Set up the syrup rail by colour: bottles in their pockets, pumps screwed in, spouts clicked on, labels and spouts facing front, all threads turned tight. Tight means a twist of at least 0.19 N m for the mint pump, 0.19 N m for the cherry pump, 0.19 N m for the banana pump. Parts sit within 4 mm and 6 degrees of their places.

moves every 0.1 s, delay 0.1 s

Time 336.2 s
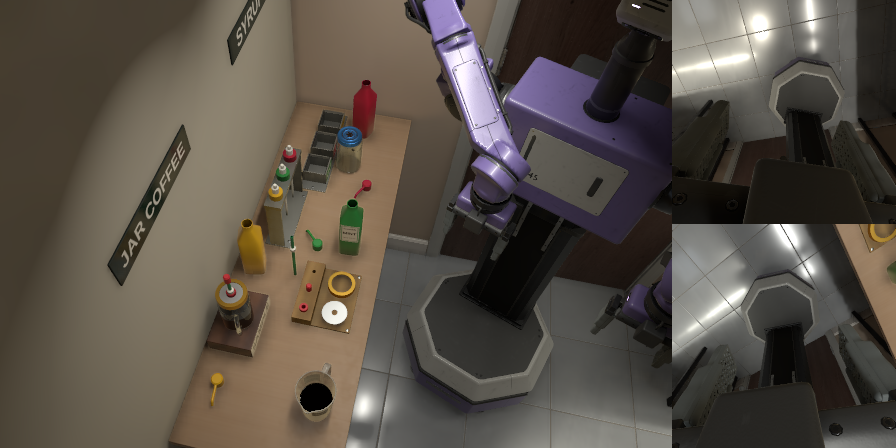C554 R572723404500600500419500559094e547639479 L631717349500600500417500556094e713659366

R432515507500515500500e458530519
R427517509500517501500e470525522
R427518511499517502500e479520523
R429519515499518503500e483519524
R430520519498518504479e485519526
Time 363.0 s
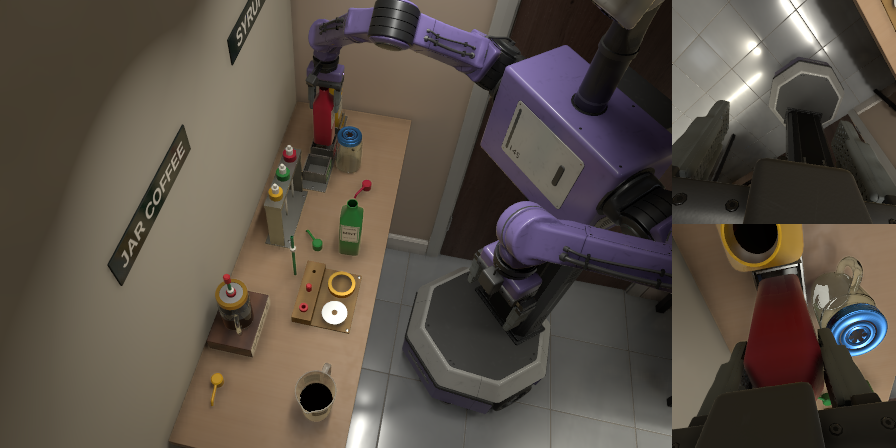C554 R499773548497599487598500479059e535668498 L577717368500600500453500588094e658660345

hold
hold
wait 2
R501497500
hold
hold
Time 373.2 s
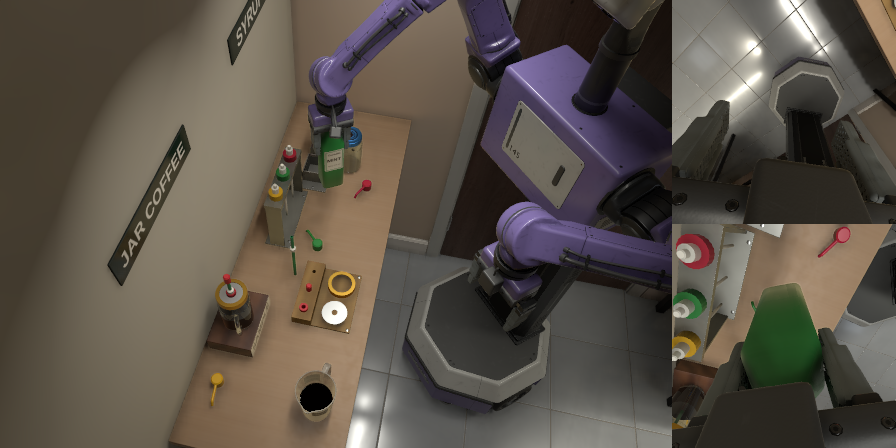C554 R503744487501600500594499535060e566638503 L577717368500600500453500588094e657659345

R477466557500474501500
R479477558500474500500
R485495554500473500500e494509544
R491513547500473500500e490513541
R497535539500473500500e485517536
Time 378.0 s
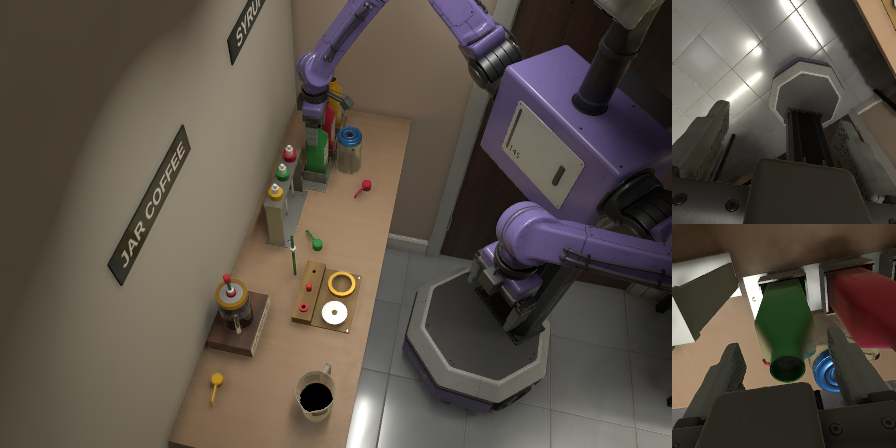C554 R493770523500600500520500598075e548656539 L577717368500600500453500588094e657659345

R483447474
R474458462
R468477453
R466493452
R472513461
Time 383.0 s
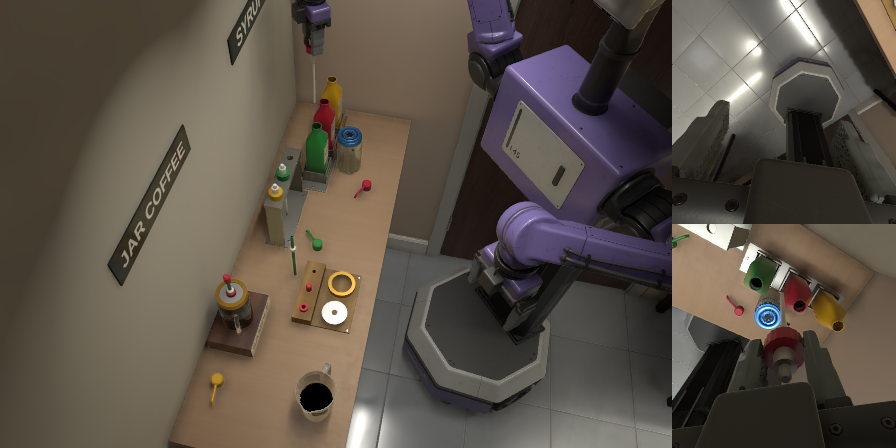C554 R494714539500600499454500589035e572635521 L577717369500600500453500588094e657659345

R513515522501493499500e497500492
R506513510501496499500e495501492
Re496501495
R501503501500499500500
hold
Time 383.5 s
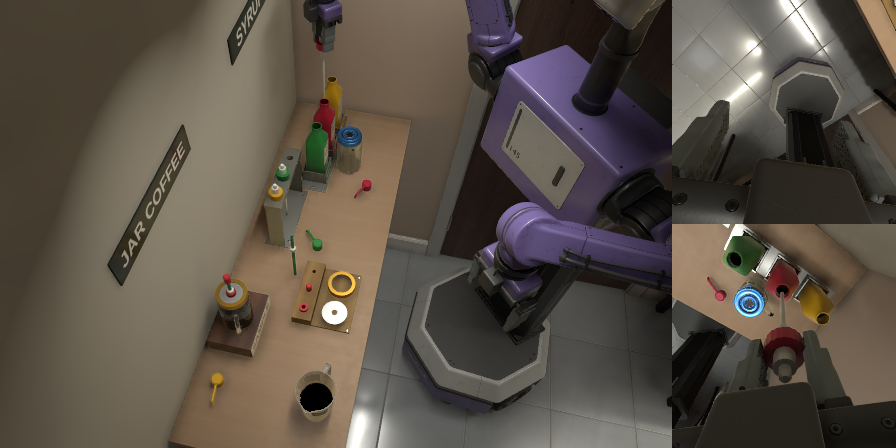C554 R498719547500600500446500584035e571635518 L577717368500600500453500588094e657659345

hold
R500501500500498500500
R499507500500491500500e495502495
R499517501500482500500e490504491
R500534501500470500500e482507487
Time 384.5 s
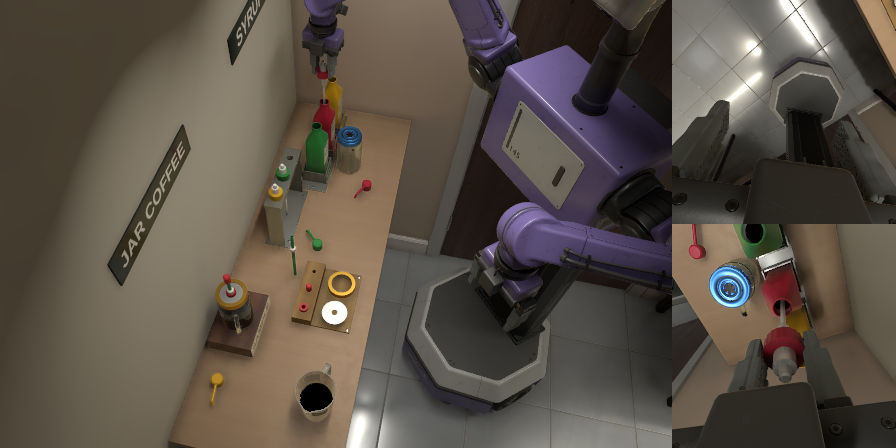C554 R498745548501600500404501528035e561640517 L577717368500600500453500588094e658659345

R501547500500460501500
R500532499500470501500
R500516499500482501500
R500506499
hold
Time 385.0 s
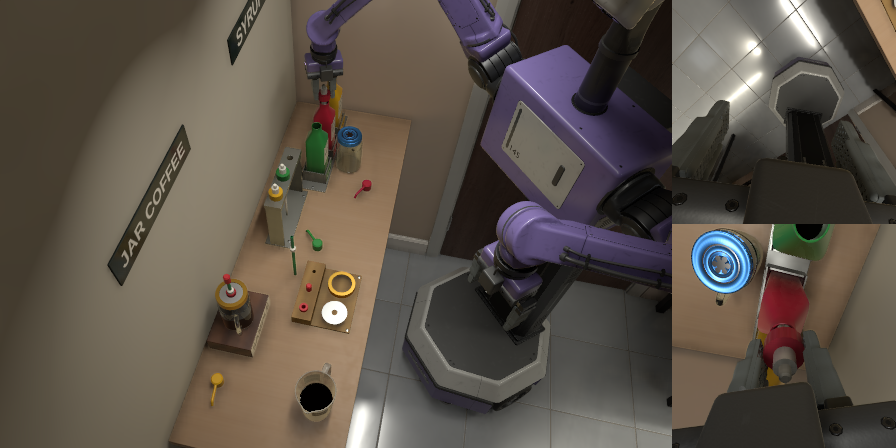C554 R498762548500600500402500478035e554647529 L577717368500600500453500588094e658659345

hold
hold
R500503500
R500506499
R500510499
R500512500
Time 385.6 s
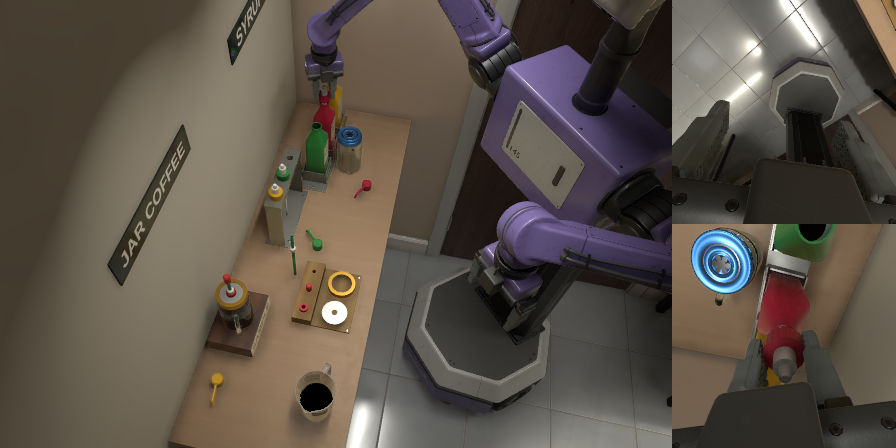C554 R498763547500600500402500478035e554647529 L577717368500600500453500588094e657659345

R500512500
R500510500
R501506500
hold
R501503500501500499500
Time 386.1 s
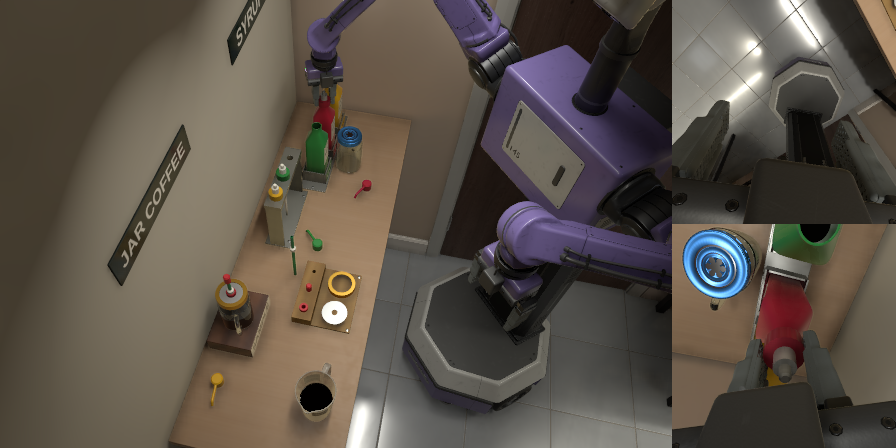C554 R498767547499600500402499478035e552649530 L577717368500600500453500588094e657659345

hold
hold
R501503500500522499500
R501503500500544499500e490502476
R500503500500560499500
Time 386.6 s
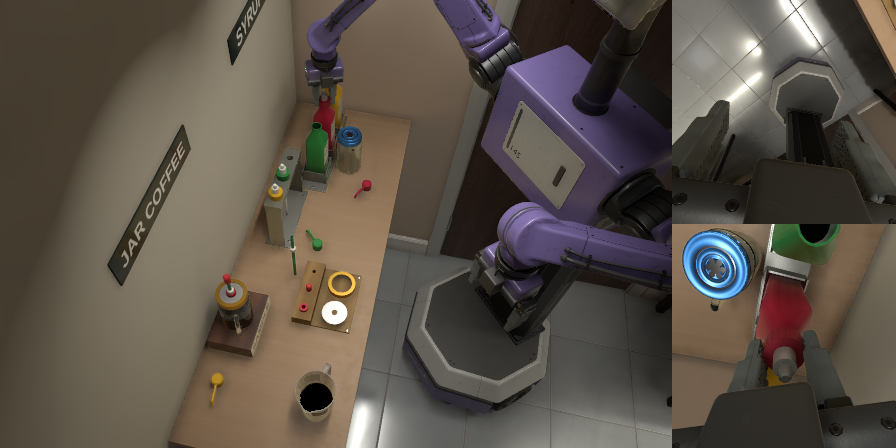C554 R498767547499600500401499484035e551649530 L577717368500600500453500588094e657659345

R500503500500563499500
R500503500500564499500
R500503500500564499500
R500503500500564499500
R499503500500564499500e489510473
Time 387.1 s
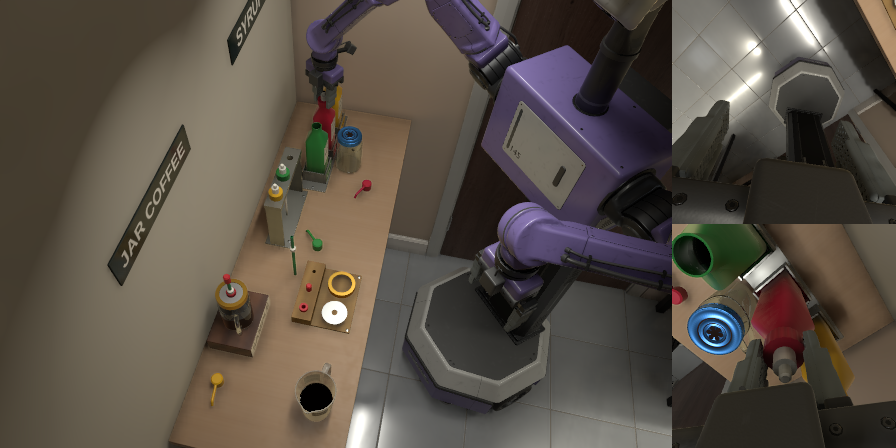C554 R499767547499600500430499572035e547650517 L577717368500600500453500588094e657659345

R500503501500564500500
R499503501500564500500
R500503501500564500500e491511478
R499503501500564500500
R499503501500564501500
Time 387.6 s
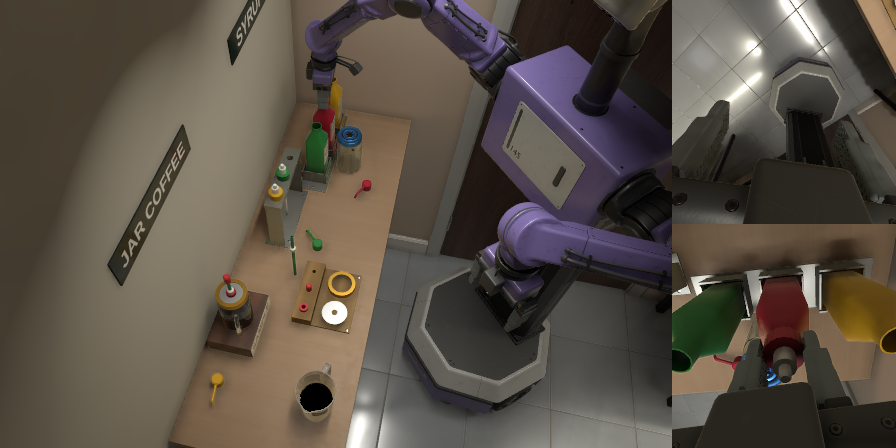C554 R499767547500600500522499598035e543654506 L577717368500600500453500588094e658659345

R499503500500564501500e494512482
R499503501500564501500
R499503501500565501500
R499503501500565501500e495511486
R499503501500561501500
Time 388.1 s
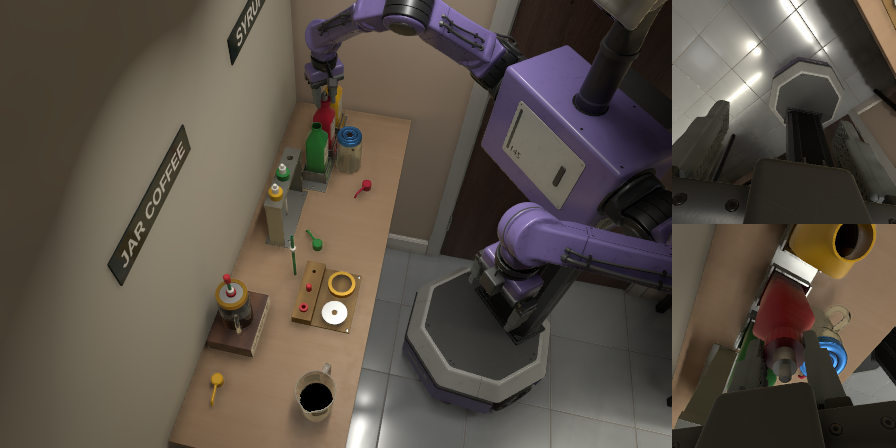C554 R499767547500600500594500534035e541659498 L577717368500600500453500588094e658660345

R499503501501542501500
hold
R499503501501506501500
hold
hold
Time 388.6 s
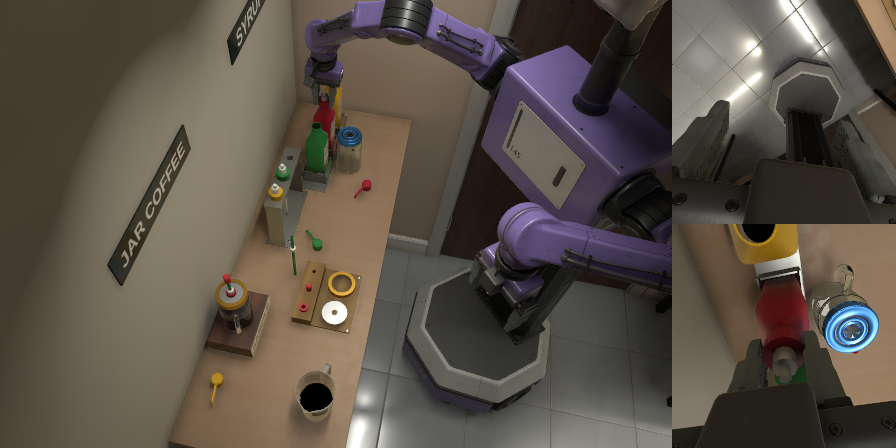C554 R498767547501600500598499478035e540662495 L577717368500600500453500588094e658659345

R499501501500500500500
hold
hold
hold
R500500500500500500500
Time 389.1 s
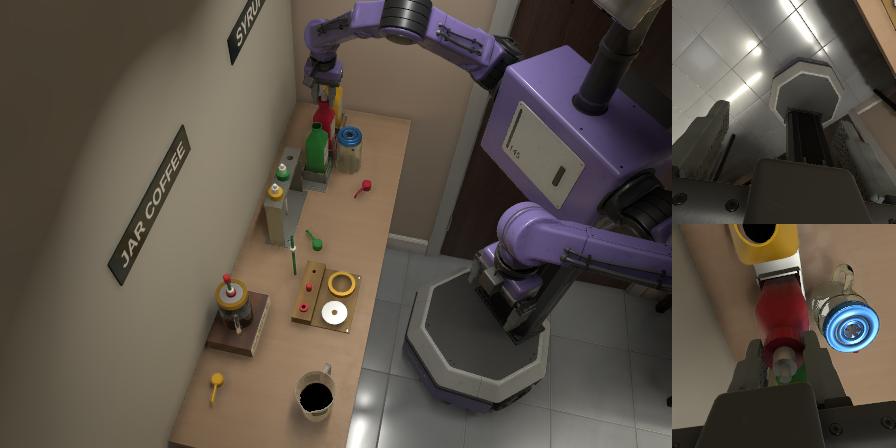C554 R498767547501600500598499478035e540662495 L577717368500600500453500588094e657659345

hold
hold
hold
R500500501500500500511
R500501501500499501500
R500502501501495501500
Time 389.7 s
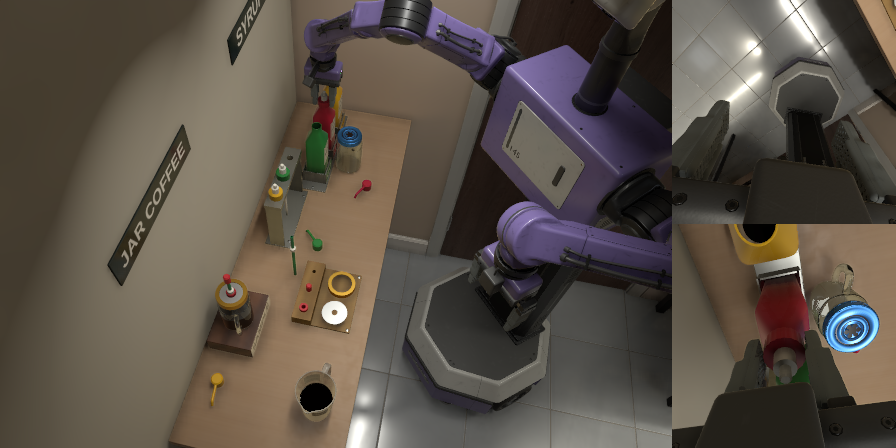C554 R498767547501600500598499478046e540662495 L577717368500600500453500588094e657659345

R501502500501478501500
R500501500500458500500
R501500500500444500500e503492512
R500499500500440500500
R501499500500440500500
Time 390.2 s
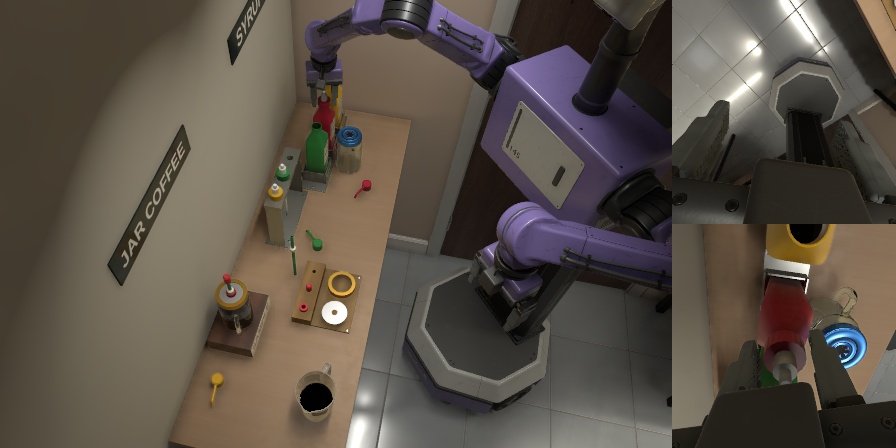C554 R498768547500600500598500521046e540660498 L577717368500600500453500588094e657659345

R500499500500440500500e504491515
R500500500500439500500
R500500500500439500500
R500499500500439500500
R500499500500439500500e506492518
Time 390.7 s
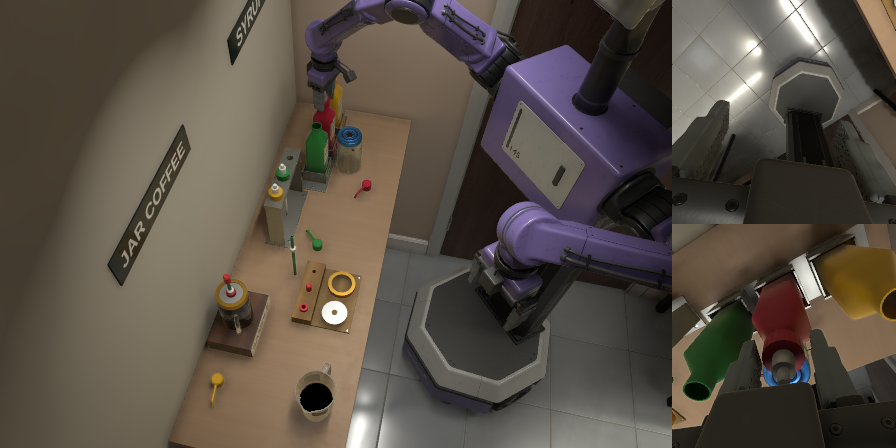C554 R498768547500600500539500592046e543655505 L577717368500600500453500588094e657659345

R500499500500440500500
R500500500500440500500
R500499500500440500500
R500499500500439500500
R500499500500440500500
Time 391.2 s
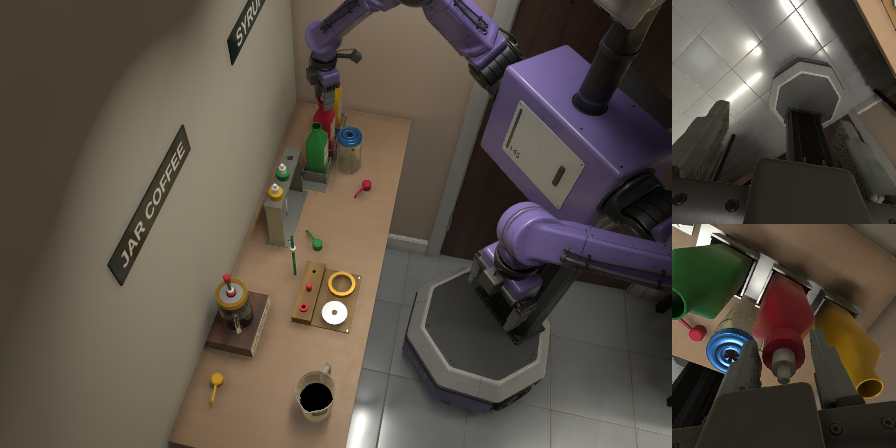C554 R498767547500600500448500585046e546651515 L577717368500600500453500588094e657659345

R500500500500440500500e508496522
R500500500500440500500
R500499500501442500500
R500499500500455500500
R500500500500471500484
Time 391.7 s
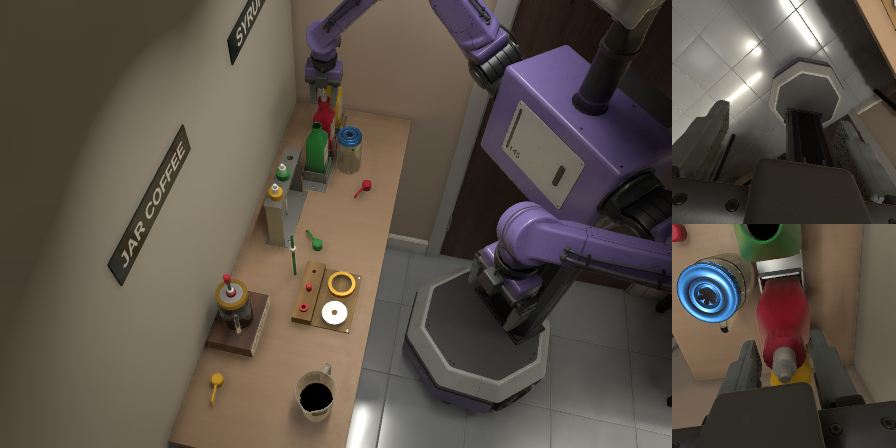C554 R498767547500600500400500507046e550649526 L577717368500600500453500588094e657659345

R500500500500485500500
R500500500500493500500
hold
hold
R500500500500500500493
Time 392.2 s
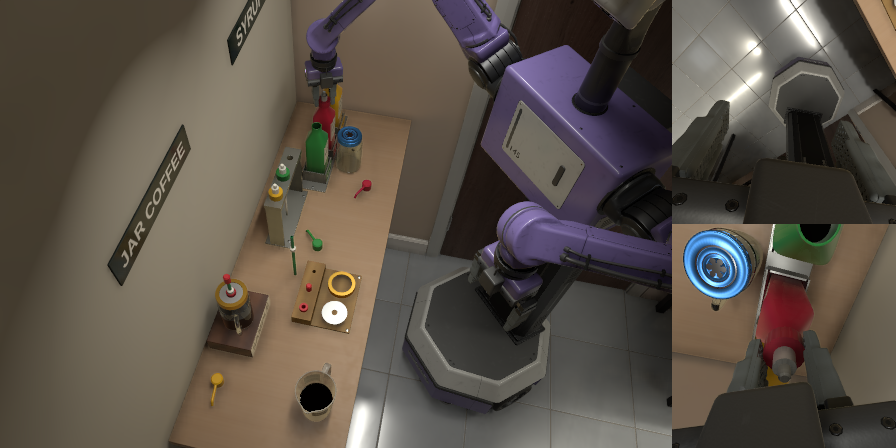C554 R498767547500600500402500478035e551649530 L577717368500600500453500588094e657659345

R500500500500500500504
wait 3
R500500500500522500500
R500500500500544500500
R500500500501560500500e490502470
R500500500501563500500
R500500500500563500500
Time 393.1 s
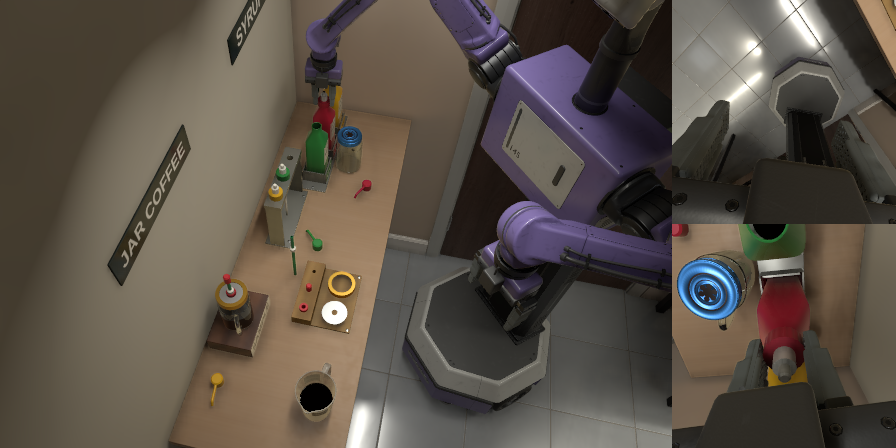C554 R498767547500600500402500521035e549650524 L577717368500600500453500588094e657659345

R500500500500563500500
R500500500500563500500e491507473
R500500500501563500500
R500500500501563500500
R500500500501563500500
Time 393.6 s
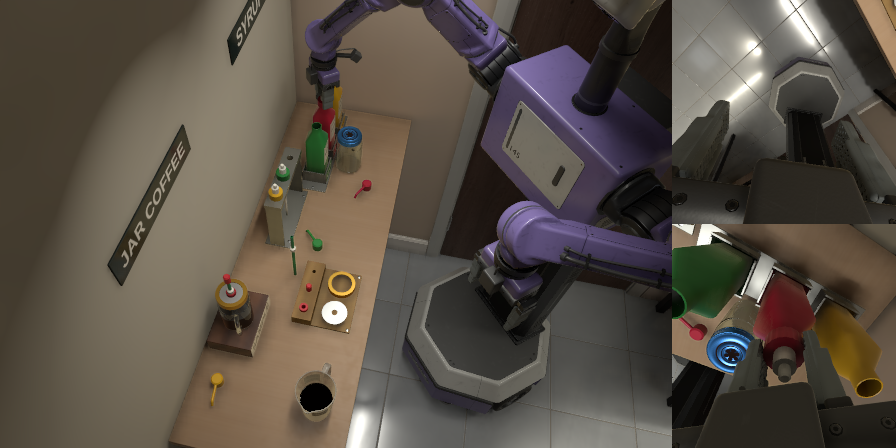C554 R498767547500600500465501594035e545652512 L577717368500600500453500588094e658660345

R500500501501563500500e492510478
R500500501501563500500
R500500501501563500500
R500501500501563500500e494511480
R500501501501563500500
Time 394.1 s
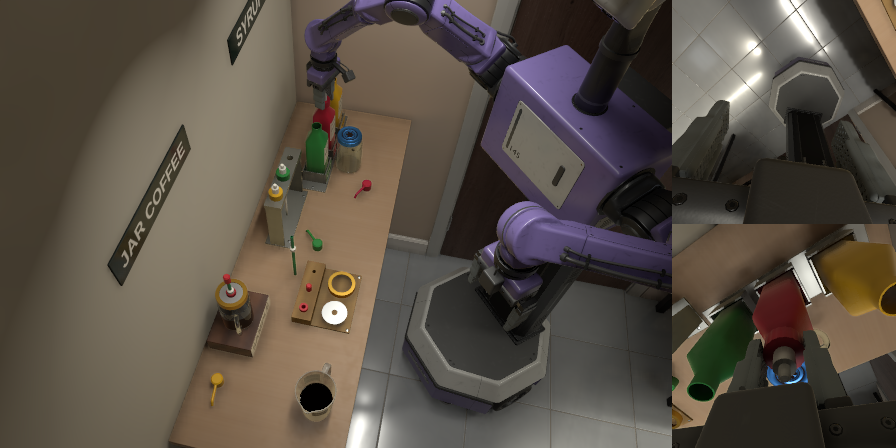C554 R498767547501600500560500580035e542656503 L577717368500600500453500588094e657659345

R500501501501563500500
R500501501501563500500e496511485
R500501501501563500500
R500501501501563500500
R501501501501563500500e496510488
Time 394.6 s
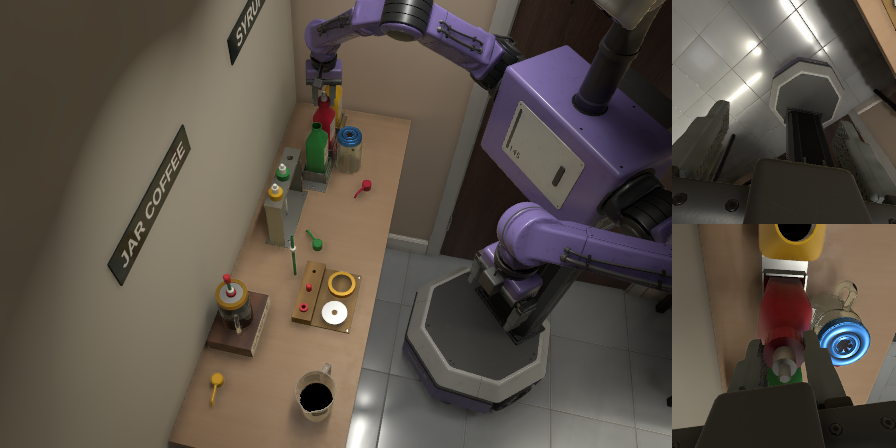C554 R498767547500600500600500494035e540661496 L577717368500600500453500588094e658660345

R501501501500563500500
R501501501500563500500e497510489
R500501501501564500500
R500501500501564500500
R500501500500563500500e498507492
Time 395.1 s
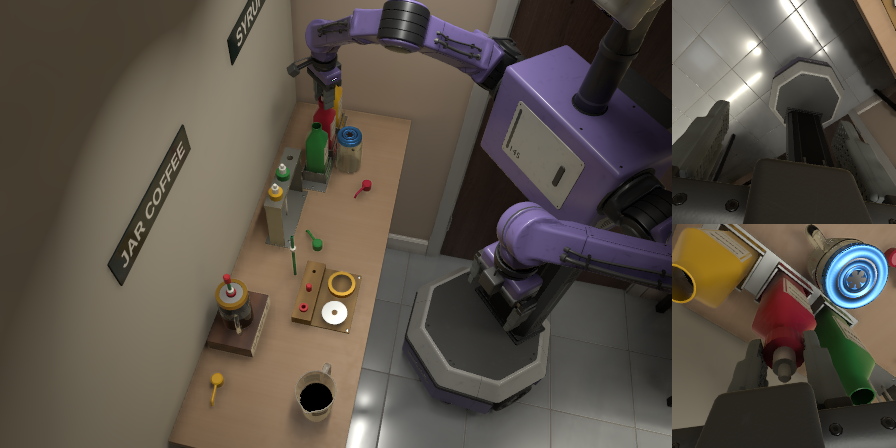C554 R498768547500600500549500413035e539665491 L577717368500600500453500588094e658660345

R500501500500559500500
R500500501500541500500
hold
hold
R501500500500501500500
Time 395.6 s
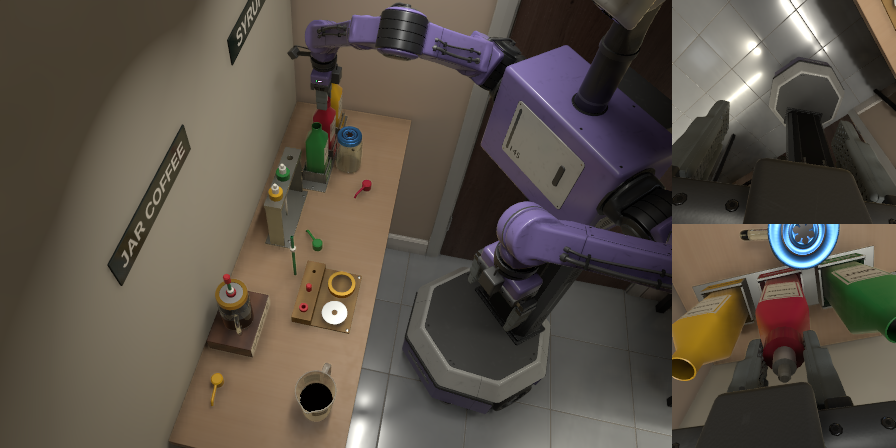C554 R498768547500600500476500403035e538667489 L577717368500600500453500588094e657660345

hold
hold
R500500500500499500511
R500500500500495500500
R500500500500478500500
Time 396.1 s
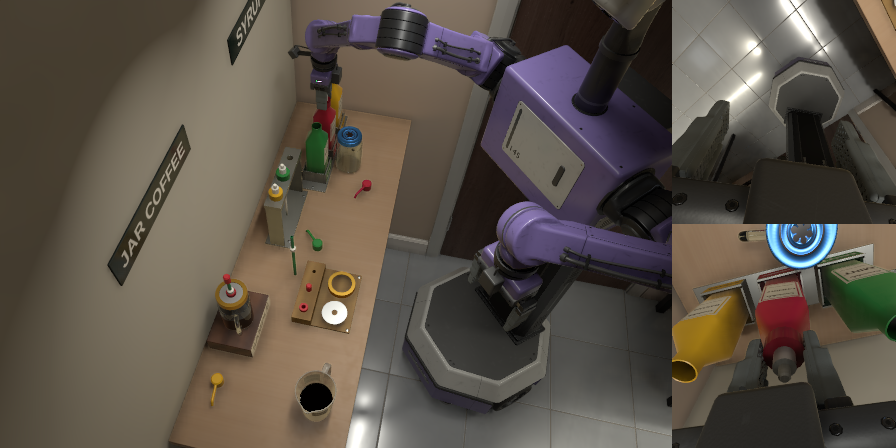C554 R498768547500600500475500403041e538667489 L577717368500600500453500588094e657660345

R500499500500459500500e501497502
R500499500500447500500
R500499500500443500500
R500500500500443500500e501494506
R500500500500442500500
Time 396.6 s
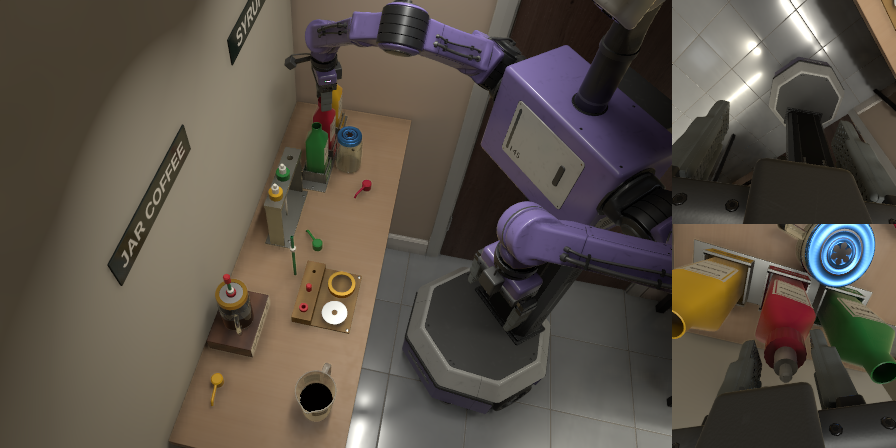C554 R498768547500600500533500406046e539665491 L577717368500600500453500588094e657659345

R500500500500442500500
R500500500500442500500e502494508
R501500500500443500500
R501500500500443500500
R500500500500443500500e503493510
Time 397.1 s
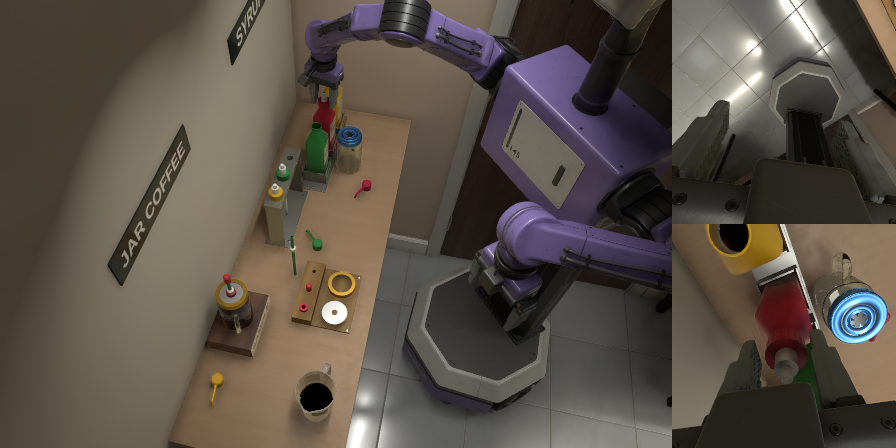C554 R498768547500600500595500468046e539662494 L577717368500600500453500588094e657659345

R500500500500442500500
R500500500500442500500
R500499500500444500500e503492512
R500500500500457500500
R500499500500471500484
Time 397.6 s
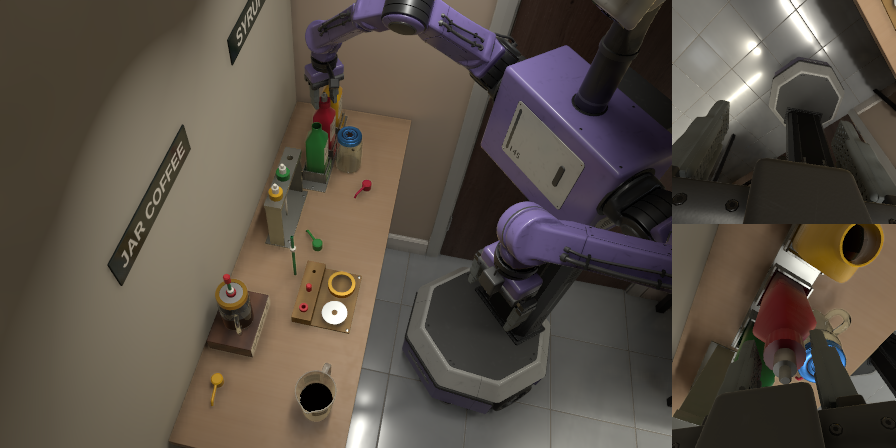C554 R498768547500600500584500555046e541658500 L577717368500600500453500588094e658660345

R500500500500485500500
R500500500500493500500
hold
R500500500500500500493
R500500500500500500504
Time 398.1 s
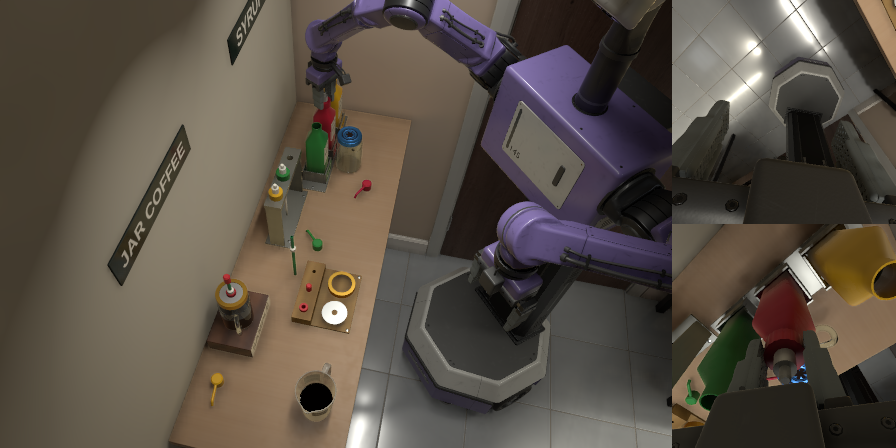C554 R498768547500600500565500576034e541657501 L577717368500600500453500588094e657659345

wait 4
R500500500500519500500
R500500500500538500500
R500500500500552500500
R500500500500554500500e495510486
R500500500500554500500
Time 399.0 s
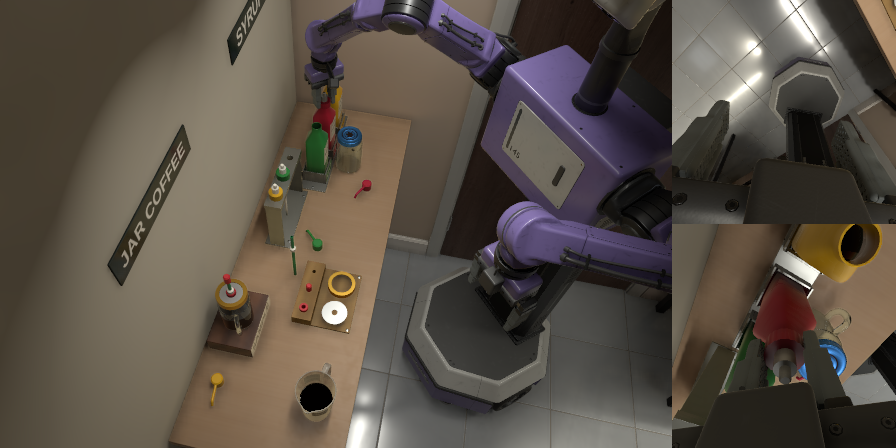C554 R498768547500600500592500539034e541658499 L577717368500600500453500588094e658659345

R500500500500554500500
R500500500500555500500
R500500500500553500500e497509490
R500500500500542500500
R500500500500530500500
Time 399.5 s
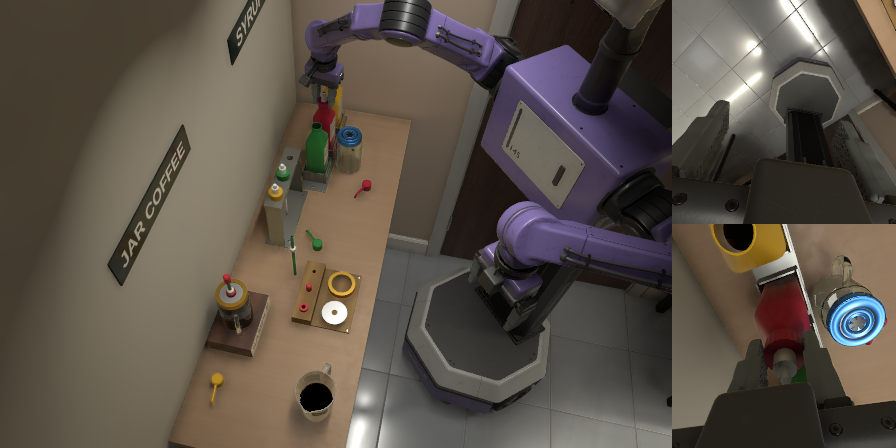C554 R498768547500600500590500457034e539662494 L577717368500600500453500588094e657659345

R500500500500522500500
R500500500500520500500
R500500500500519500500
R500500500500519500500
R500500500500519500500
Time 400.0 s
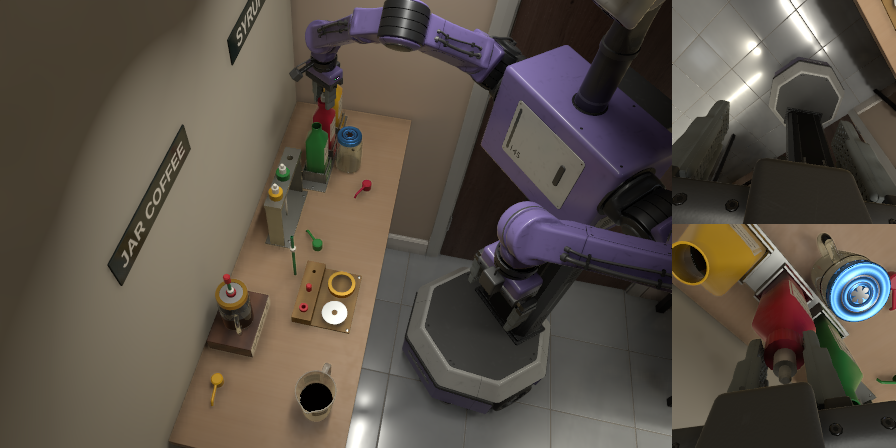C554 R498768547500600500570500429034e539664492 L577717368500600500453500588094e657659345

R500500500500519500500e499504496
R500500500500515500500
R500500500500511500500
R500500500500508500500
R500500500500507500500
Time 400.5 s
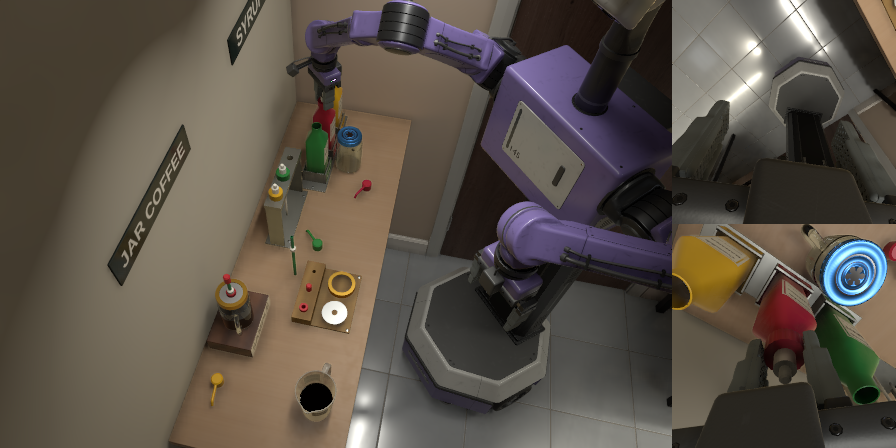C554 R499768547500600500552500415034e539665491 L577717368500600500453500588094e658659345

R500500500500500500500
hold
hold
hold
hold
R500500500500500500517
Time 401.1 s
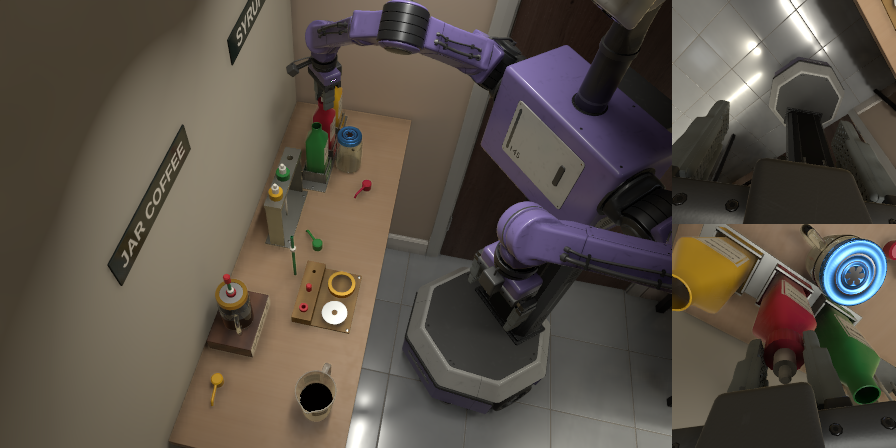C554 R499768547500600500552500414034e539665491 L577717368500600500453500588094e657659345

R500499500
hold
hold
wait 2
R500489500500496500500
R500476500500491500500
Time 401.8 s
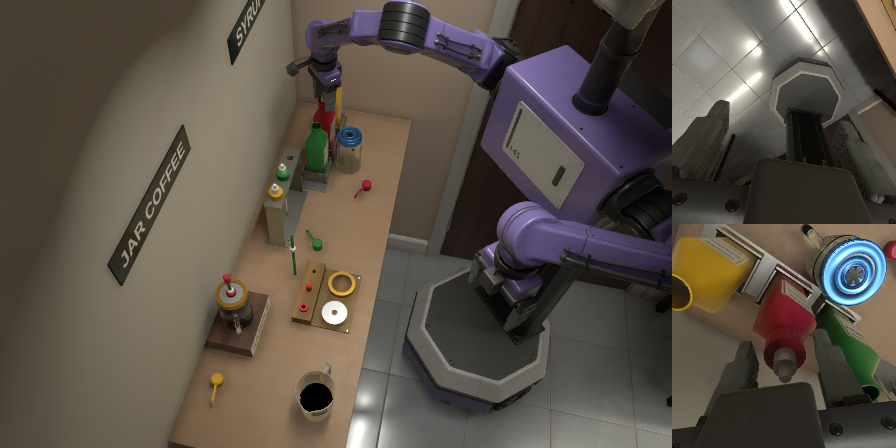C554 R499768547500600500552500414051e539665491 L577717368500600500453500588094e657659345

R498462496500482500500
R496455490500473500500e519480491
R488456475500463500500e522482485
R480462459500456500500e522486481
R474473444500453500500e519491480
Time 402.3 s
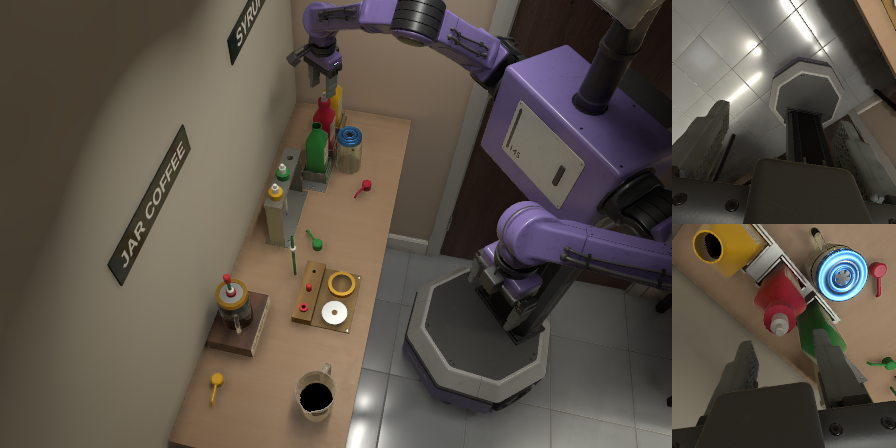C554 R497752544500600500576501435051e546657488 L577717368500600500453500588094e657659345

R471482436500452500495e515496481
R471491433500452499500e511500483
R472496431499452500500e507504485
R474502430499453500500
R475507430499453500500
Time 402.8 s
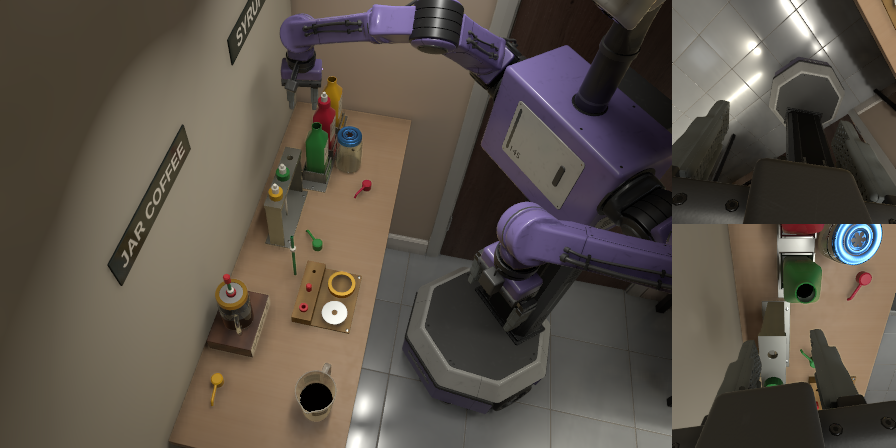C554 R484744516500600501600500505046e553655479 L577717368500600500453500588094e657660345

R477514432499452500500
R480520439499452500500
R486529454499452500500e489518492
R491536471500454500500
R496544487500458500500
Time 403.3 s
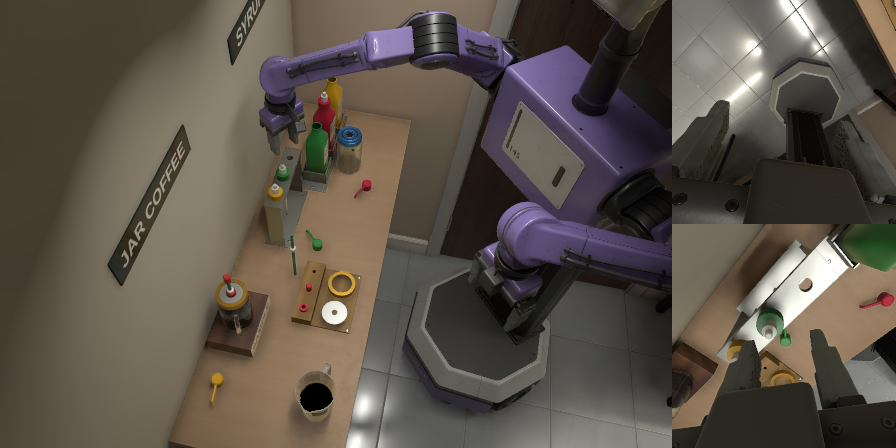C554 R475751487500600500569500573046e550661475 L577717368500600500453500588094e658660345

R498546495499463500500
R500540500499473500500
R500529501499483501500
R500516501500492501500
hold
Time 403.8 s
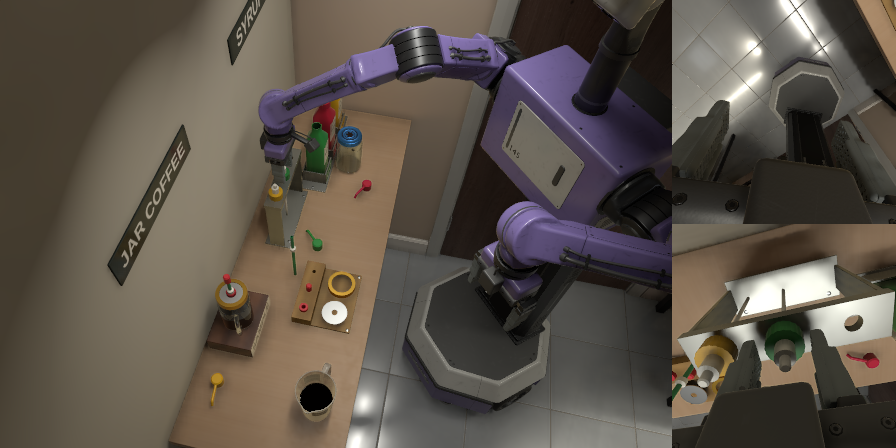C554 R474769483500600500523500597046e544669475 L577717368500600500453500588094e658659345

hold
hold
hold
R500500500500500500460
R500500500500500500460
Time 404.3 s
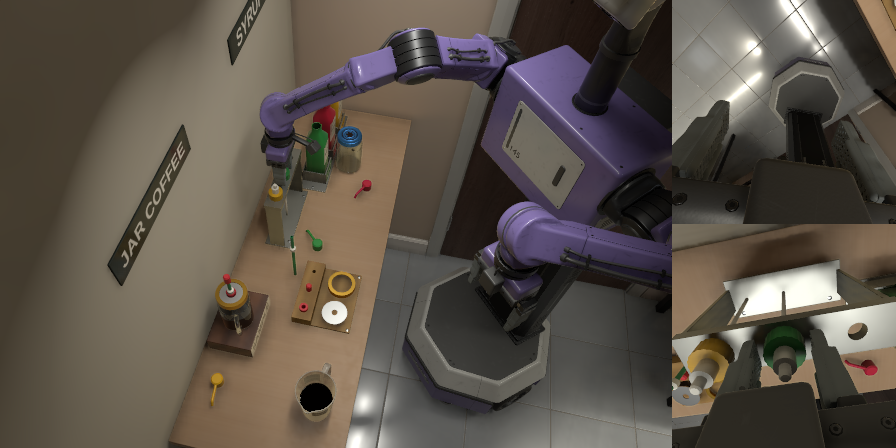C554 R474770483500600500521500598046e544670475 L577717368500600500453500588094e658659345

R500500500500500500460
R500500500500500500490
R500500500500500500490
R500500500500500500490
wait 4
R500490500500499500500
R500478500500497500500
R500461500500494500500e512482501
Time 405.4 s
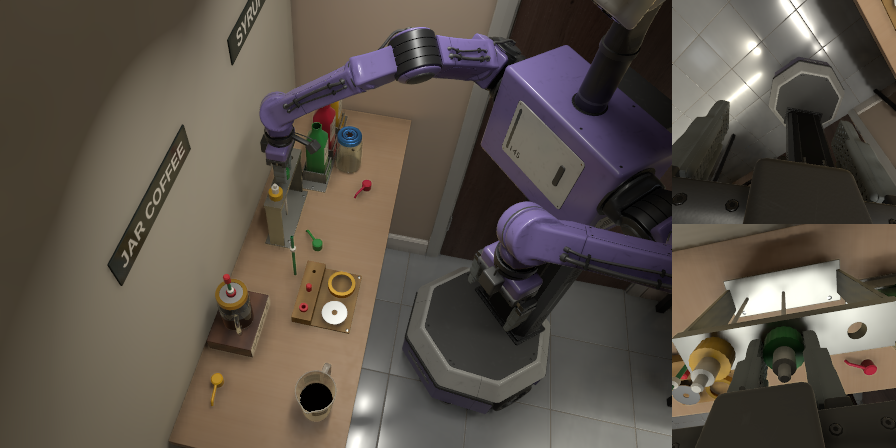C554 R474769483500600500520500598035e544669475 L577717368500600500453500588094e657659345

R501449500500490500500e515477503
R501439500500487500500e518474505
R500434501500486500500e517473509
R500431501500485499500e517474512
R500431501500485499500e515476514
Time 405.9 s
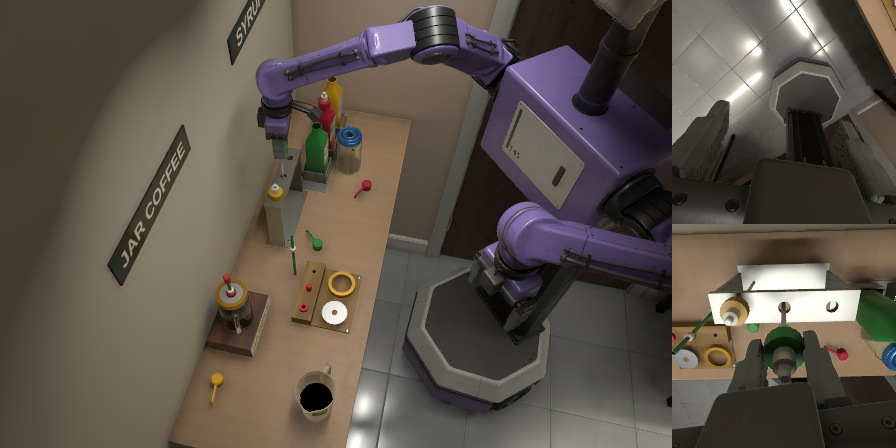C554 R474744483499600500503500600035e551659477 L577717368500600500453500588094e657660345

R502433506500484499500e514477516
R504437513500485500500e514478518
R509446526500485500500e515478520
R515457538500485500500
R522473551500484499500
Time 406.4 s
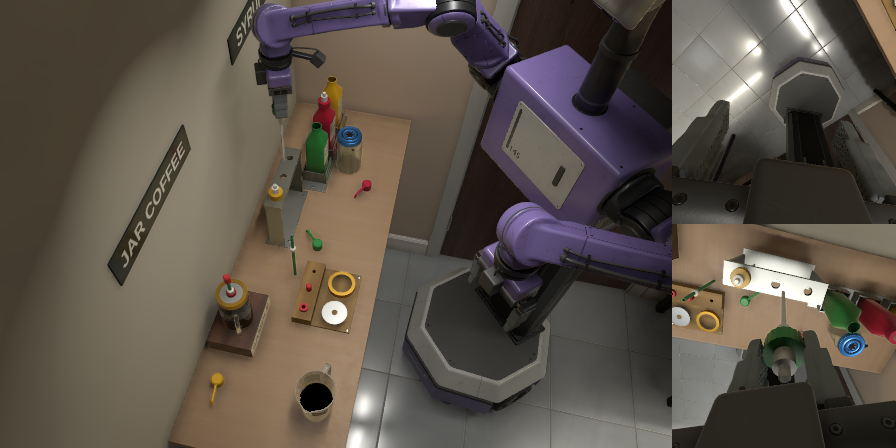C554 R476715489500600500478500598035e558648484 L577717368500600500453500588094e657659345

R527487557500484499500
R531501558500485500500
R532510556501485500500e519486517
R529515548501486500500
R523517539501488500500
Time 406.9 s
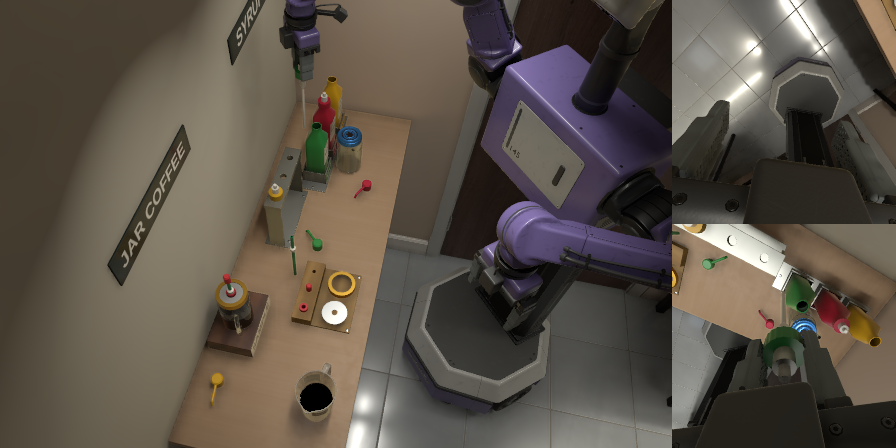C554 R488712514500600499455501589035e567639495 L577717368500600500453500588094e657659345

R515517526501491500500
R509516516501494500500
R504511507
hold
hold
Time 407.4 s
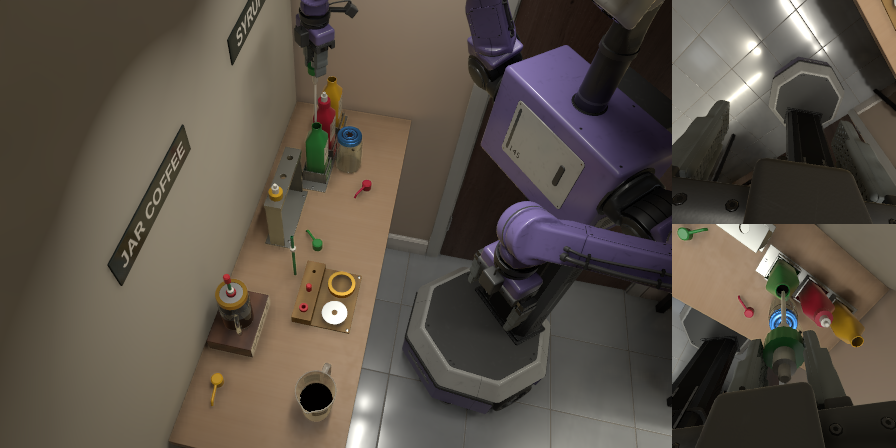C554 R494719524500600500445500584035e570637499 L577717368500600500453500588094e658660345

hold
hold
R500507500500490499500
R501518501500478499500
R500535501500463500500
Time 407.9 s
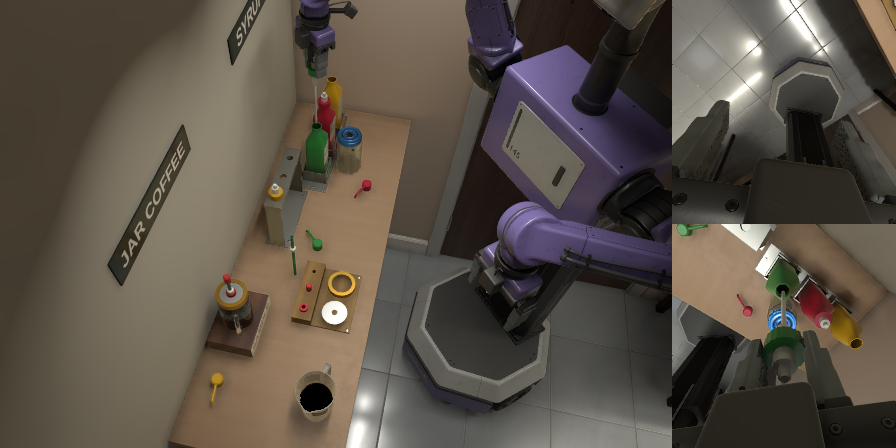C554 R494720524500600500440500580035e569637500 L577717368500600500453500588094e658660345

R500549501499453500500e485504522
R499560500499446500500
R499565500500444500500
R499565500500443501500
R499560500500445501500
